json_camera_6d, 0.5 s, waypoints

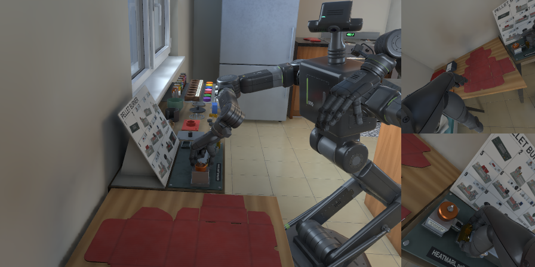R 4 121 1327, -1 93 36, -100 -4 5, 24, tips 13 20 124, 14 72 125, 6 45 63, -10 43 56, -22 42 50. L 357 -28 916, -2 93 36, 96 -8 27, 96, tips 15 12 123, 21 -106 124, 4 -106 125, -13 -107 122, -28 -104 102. Base. Camera 630, 2 -93 -36
{"right": {"position": [0.004, 0.121, 1.327], "rotation": [-0.060, 0.362, -0.930, -0.998, -0.035, 0.051], "gripper": 0.024, "thumb": [0.013, 0.020, 0.124], "index": [0.014, 0.072, 0.125], "middle": [0.006, 0.045, 0.063], "ring": [-0.010, 0.043, 0.056], "little": [-0.022, 0.042, 0.050]}, "left": {"position": [0.357, -0.028, 0.916], "rotation": [-0.283, -0.354, 0.892, 0.959, -0.084, 0.271], "gripper": 0.096, "thumb": [0.015, 0.012, 0.123], "index": [0.021, -0.106, 0.124], "middle": [0.004, -0.106, 0.125], "ring": [-0.013, -0.107, 0.122], "little": [-0.028, -0.104, 0.102]}, "base": [0.000, 0.000, 0.000]}

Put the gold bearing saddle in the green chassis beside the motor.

{"right": {"position": [0.003, 0.126, 1.330], "rotation": [-0.060, 0.363, -0.930, -0.998, -0.036, 0.051], "gripper": 0.006, "thumb": [0.014, 0.028, 0.123], "index": [0.016, 0.065, 0.123], "middle": [0.006, 0.045, 0.063], "ring": [-0.010, 0.043, 0.056], "little": [-0.021, 0.041, 0.051]}, "left": {"position": [0.358, -0.029, 0.916], "rotation": [-0.283, -0.353, 0.892, 0.959, -0.083, 0.271], "gripper": 0.096, "thumb": [0.015, 0.012, 0.123], "index": [0.021, -0.106, 0.124], "middle": [0.004, -0.106, 0.125], "ring": [-0.013, -0.107, 0.122], "little": [-0.028, -0.104, 0.102]}, "base": [0.000, 0.000, 0.000]}
